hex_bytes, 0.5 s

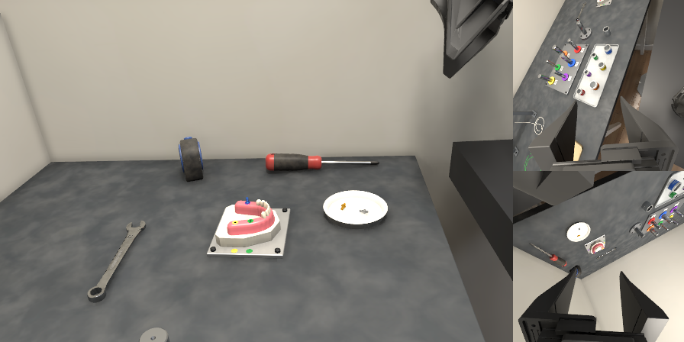R 235 149 554, -74 66 -15, -31 -52 -80, 75. L 158 164 -124, -45 70 55, 89 34 30, 75. Camera 370, -4 45 89, 100 9 0

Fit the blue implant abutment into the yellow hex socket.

7C682693082A86373D000800800800800800800000
